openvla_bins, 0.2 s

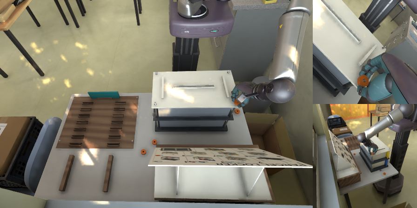R 355 -10 794, 6 57 82, -22 -79 57, 20, tips 14 29 124, 24 63 125, 6 64 125, -10 42 56, -22 41 51. Base. Camera 917, -6 -57 -82

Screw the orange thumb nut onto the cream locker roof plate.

129 128 128 128 127 128 17 126 112 133 129 134 130 129 135 131 128 128 128 128 128 128 128 128 128
